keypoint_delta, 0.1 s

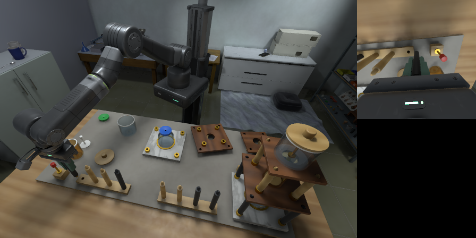R -402 555 334, 0 100 0, -98 0 20, 17. Base. Camera 655, 1 67 74, 100 -2 0

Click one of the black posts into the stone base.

R512478511484500504516500497 B500500500
